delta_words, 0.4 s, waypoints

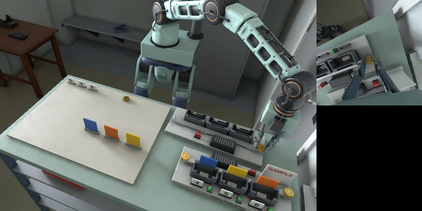R 413 674 505, 0 100 0, 86 0 -50, 26. Base. Camera 1616, 3 70 72, 100 -5 0

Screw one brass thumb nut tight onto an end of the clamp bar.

R right 0 cw 3 close 10 B500500500
